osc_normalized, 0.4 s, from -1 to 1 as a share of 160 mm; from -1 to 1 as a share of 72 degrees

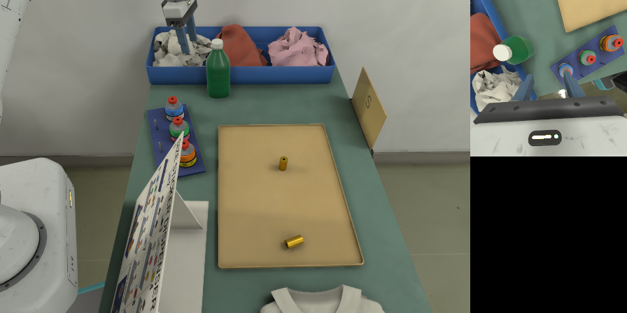R 528 443 230, 11 -7 -99, -53 -85 0, 56. Base. Camera 365 -398 720, 22 62 -75, 95 -32 1

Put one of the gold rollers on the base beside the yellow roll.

[0.445, 0.267, -0.032, -0.001, -0.003, 0.190, -0.03, 0.000, 0.000, 0.000]
